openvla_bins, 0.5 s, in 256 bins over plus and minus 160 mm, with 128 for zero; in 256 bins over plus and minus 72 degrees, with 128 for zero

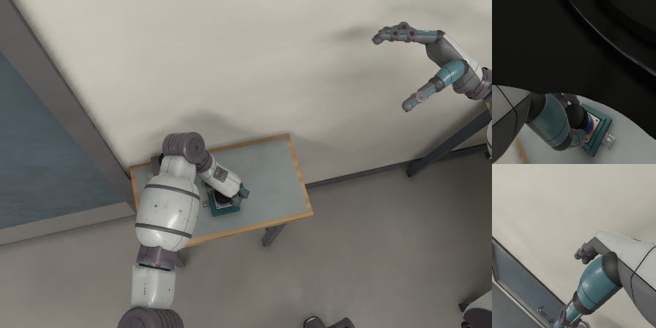R 293 -182 802, -94 31 -12, -32 -95 7, 119, tips 21 -14 152, 30 130 154, 6 130 155. L -69 90 1250, -6 33 94, -94 -33 6, 48, tips 22 -24 153, 34 -92 155, 9 -92 154. Camera 1284, 6 -34 -94

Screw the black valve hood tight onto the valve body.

128 128 128 128 128 128 255 128 128 128 128 128 128 128 128 128 128 128 127 129 120 106 121 128 132 128 127 124 128 128 124 128
